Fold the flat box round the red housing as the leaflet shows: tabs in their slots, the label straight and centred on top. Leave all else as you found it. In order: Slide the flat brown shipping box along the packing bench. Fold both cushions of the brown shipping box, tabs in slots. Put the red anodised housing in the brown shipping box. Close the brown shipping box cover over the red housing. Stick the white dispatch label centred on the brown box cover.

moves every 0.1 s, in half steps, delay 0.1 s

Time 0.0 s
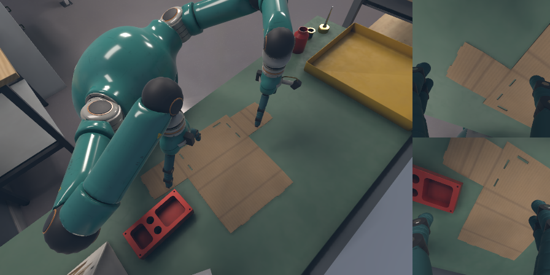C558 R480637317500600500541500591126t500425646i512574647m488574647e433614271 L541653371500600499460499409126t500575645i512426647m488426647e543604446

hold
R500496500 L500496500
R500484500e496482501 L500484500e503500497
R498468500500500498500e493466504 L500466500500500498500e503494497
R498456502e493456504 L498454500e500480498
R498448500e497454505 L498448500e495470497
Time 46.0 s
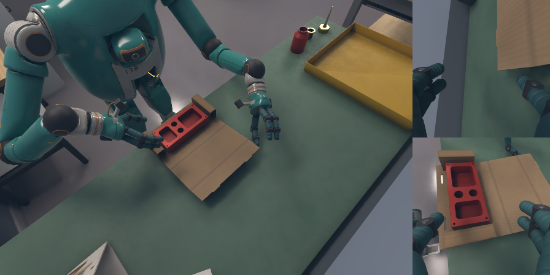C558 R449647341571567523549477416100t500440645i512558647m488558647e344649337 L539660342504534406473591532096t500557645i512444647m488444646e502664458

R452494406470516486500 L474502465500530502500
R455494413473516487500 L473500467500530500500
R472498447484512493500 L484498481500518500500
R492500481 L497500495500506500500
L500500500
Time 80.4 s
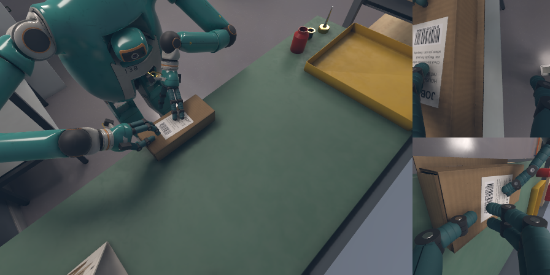C558 R450659349561564547547423544012t500486645i512514646m488515647e341614322 L459671384487579440444544571126t500576645i512425646m488415641e515656467

Lm500531511
Lm500533511
R500508500t500478503i500504500m500504499 L511520504m500535511
R501488494t500468502i500512501m500512500 L506512499m500537511
R499466484500502502500t500463500i500515500m500515500 L498504492i500502501m500538511
R498454464500514500500t500466498i500512500 L484504483i500500501m500538511
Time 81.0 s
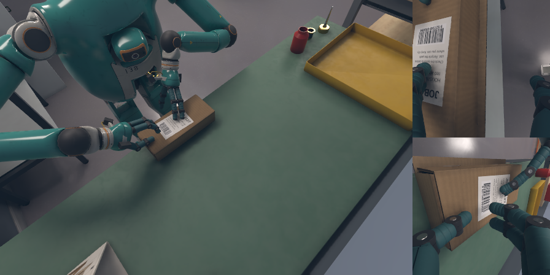C558 R451657349561564547547423544031t500473646i512521647m488521647e341613322 L459670384487580441443543570126t500575645i512427647m488420644e515655466

R497454447500526500500 L470510474i500499500m500537510
R495454436500532500500t500496499 L459514472m500535509e478502456
R493456430502534500500t500516501 L460516474m500534508
R495458427502534500500t500520501 L465518479
R497462435500532500500t500517501 L470518482m500533507
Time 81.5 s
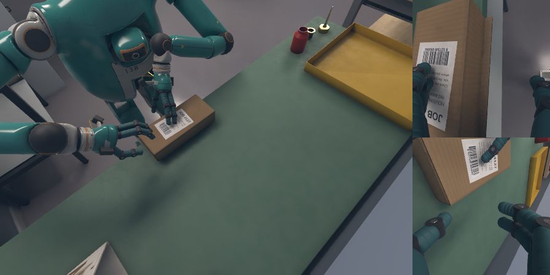C558 R449643331571564528558423528053t500460645i512530647m488530647e334598324 L452668377489580441440542568126t500575645i512426647m488426647e510656454

R500474459500520500500 L474518485
Rt500504500 L477518488
R499502496
hold
hold
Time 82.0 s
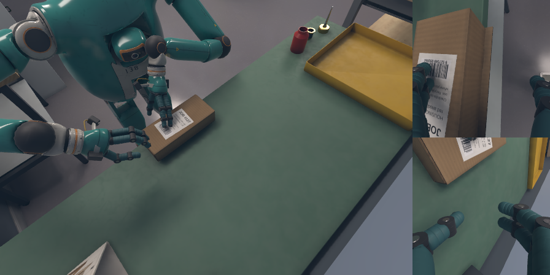C558 R449639326574564521560423523045t500468646i512530647m488530647e333595325 L450668375490580440439542567126t500575645i512426647m488427647e508656451

hold
L478514494515508513500m500531506
L473506489522508518500m500530506
L470502484525508519500
L470502482525506519500
L470504482522504518500m500529506
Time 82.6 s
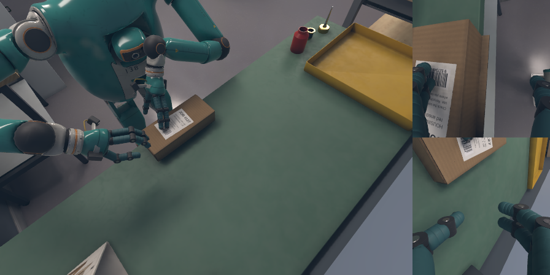C558 R449640326574564521560423523045t500468646i512530647m488530647e333595325 L446666373483583448437532571126t500575645i512426647m488428647e505654444

L474508483519504514500m500528506
L481512490515504511500m500527506
hold
Lm500526506
hold
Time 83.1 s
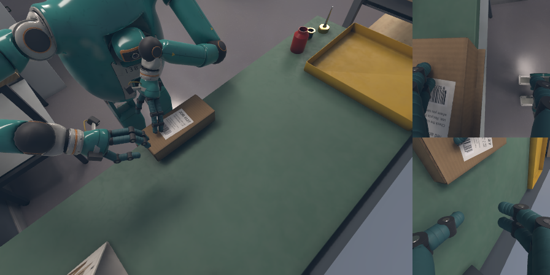C558 R449640326574564521560423523045t500468646i512530647m488530647e333595325 L442664370479586453436524573126t500575645i512426647m488429647e503653440

L494512499m500525506
L498490502
L509464504510506508500m500524506
L539454510508504510500m500516503
L572454513506502511500m500492498
L593460515506500511500m500479495e554476542
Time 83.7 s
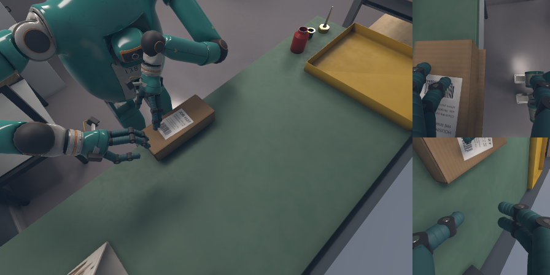C558 R449639326574564521560423523045t500468646i512530647m488530647e333595325 L447656372474586457437518575120t500575645i512426647m488450653e508649441

L603464515506500511500m500478494e570458553
L603466515506500511500e567456557
L604466517504500511500m500493497
L604466517504502511500
L604468517506502511500
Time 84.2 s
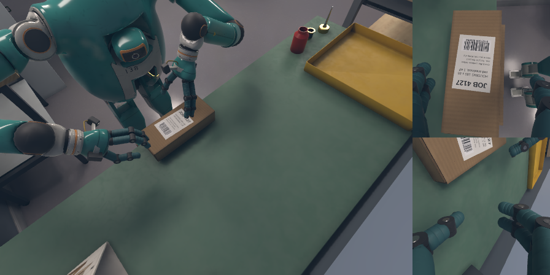C558 R449639326574564521560423523045t500468646i512530647m488530647e333595325 L472647376466585461435509576126t500575645i512426647m488428647e521641452

L606468516506500511500
L599470516506500509500e536454537
L561482510503500505500e528460527
hold
hold
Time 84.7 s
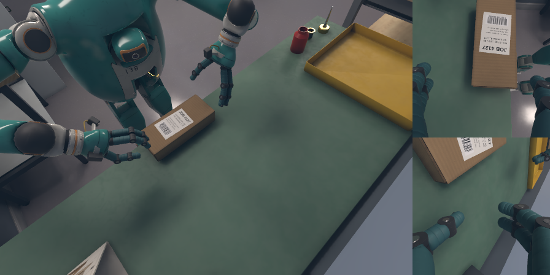C558 R449640326574564521560423523045t500468646i512530647m488530647e333595325 L497639380458584465436500577126t500575645i512426647m488426646e530632462

hold
hold
hold
hold
L500500500
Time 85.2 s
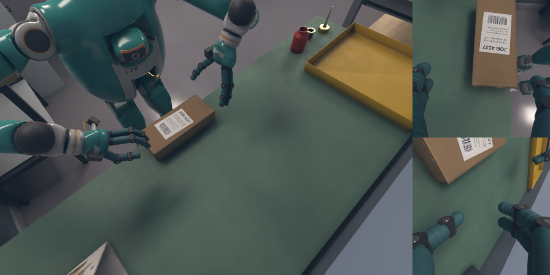C558 R449640326574564521560423523045t500468646i512530647m488530647e333595325 L497639380458584465436500577126t500575645i512426647m488426646e530632462

hold
hold
hold
hold
hold
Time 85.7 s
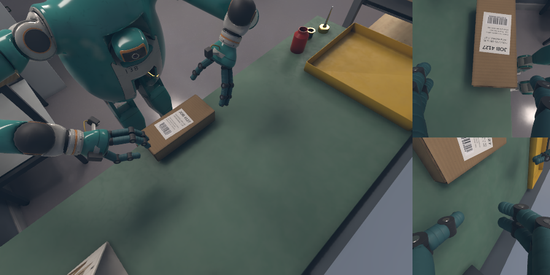C558 R449640326574564521560423523045t500468646i512530647m488530647e333595325 L497639380458584465436500577126t500575645i512426647m488426646e530632462

done
